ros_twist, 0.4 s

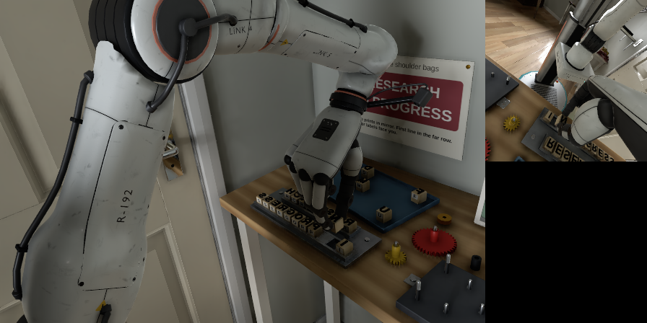R 468 -199 74, 2 -1 -100, -87 48 -2, 5, tips 22 48 176, 22 86 177, 9 63 90, -14 60 80, -31 59 72. Camera -93 -308 494, 80 39 -45, 36 -92 -15

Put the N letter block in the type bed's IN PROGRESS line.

twist: {linear: {x: -0.014, y: 0.001, z: -0.017}, angular: {x: 0.00, y: 0.00, z: -0.14}}
gripper: {position: 0.000}
thumb: {thumb_x: 0.000, thumb_y: 0.000, thumb_z: 0.000}
index: {index_x: 0.000, index_y: 0.000, index_z: 0.000}
middle: {middle_x: 0.000, middle_y: 0.000, middle_z: 0.000}
ring: {ring_x: 0.000, ring_y: 0.000, ring_z: 0.000}
little: {little_x: 0.000, little_y: 0.000, little_z: 0.000}
